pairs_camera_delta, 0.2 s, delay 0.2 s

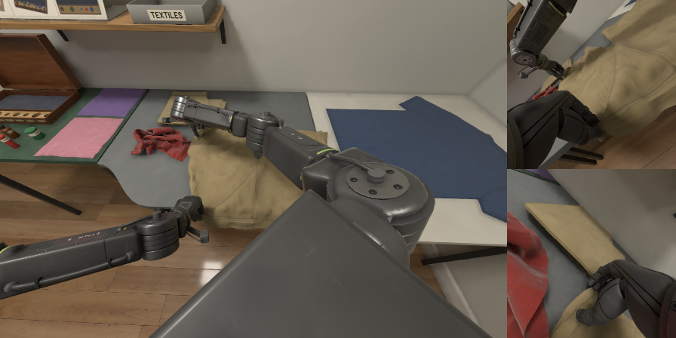R -245 -170 753, 0 58 82, -2 -82 58, 40, tips 12 13 104, 18 66 105, 4 66 105, -11 66 102, -23 68 92. L -168 142 529, 0 54 84, -2 84 -54, 0, tips 12 -31 105, 19 -44 106, 3 -43 107, -11 -38 102, -23 -40 92. Base. Head -41 54. Camera 535, 0 -58 -81

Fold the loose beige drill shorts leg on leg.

R: position x=+1 y=+7 z=+10 grip=+1 thumb thumb_x=+0 thumb_y=+0 thumb_z=+0 index index_x=+0 index_y=-1 index_z=+0 middle middle_x=+0 middle_y=+0 middle_z=+0 ring ring_x=+0 ring_y=+0 ring_z=+0 little little_x=+0 little_y=+0 little_z=+0 | L: position x=+0 y=+0 z=+0 rotation rx=-0.1 ry=-0.1 rz=+0.0 thumb thumb_x=+5 thumb_y=-36 thumb_z=-20 index index_x=-4 index_y=+23 index_z=-12 middle middle_x=+1 middle_y=+14 middle_z=-8 ring ring_x=+0 ring_y=-1 ring_z=+1 little little_x=+0 little_y=+0 little_z=+0 | base forward=+0 left=+0 turn_left=+0.0 | head pan=+0.1 tilt=+0.0
